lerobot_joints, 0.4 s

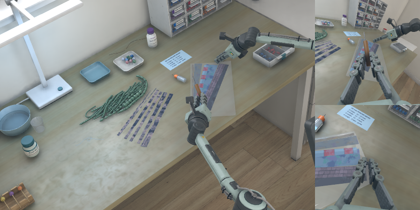R joints 20 105 -25 80 89 -50 16, 524 -758 28, 55 -36 -75, -47 -88 8, 8. L joints 101 -17 -103 48 -8 28 -37, 581 -431 107, 2 -96 -28, -85 -16 49, 13. Torso joints 124. Camera 418 860 1390, 18 -69 -70, -98 -13 -13
{"right_j1.pos": 20.5, "right_j2.pos": 104.7, "right_j3.pos": -24.9, "right_j4.pos": 79.7, "right_j5.pos": 89.4, "right_j6.pos": -49.5, "right_j7.pos": 16.1, "right_grip.pos": 6, "left_j1.pos": 101.5, "left_j2.pos": -16.5, "left_j3.pos": -102.6, "left_j4.pos": 48.0, "left_j5.pos": -8.4, "left_j6.pos": 28.2, "left_j7.pos": -36.5, "left_grip.pos": 11, "t1.pos": 123.9}

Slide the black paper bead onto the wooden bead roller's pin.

{"right_j1.pos": 20.1, "right_j2.pos": 104.9, "right_j3.pos": -20.5, "right_j4.pos": 78.6, "right_j5.pos": 90.4, "right_j6.pos": -53.5, "right_j7.pos": 14.8, "right_grip.pos": 0, "left_j1.pos": 100.6, "left_j2.pos": -16.3, "left_j3.pos": -101.3, "left_j4.pos": 48.1, "left_j5.pos": -9.2, "left_j6.pos": 28.3, "left_j7.pos": -39.5, "left_grip.pos": 0, "t1.pos": 123.9}
